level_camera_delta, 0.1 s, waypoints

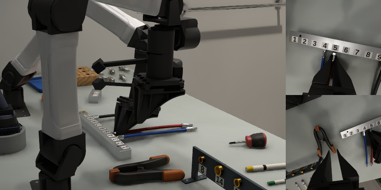R -3 358 983, -2 100 -1, -30 0 95, 21. L -57 458 1141, -19 95 -24, -46 13 88, 10. Camera 1278, 1 30 95, 100 -2 0

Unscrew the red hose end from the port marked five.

R500500500500499501501 L500496499515500508509
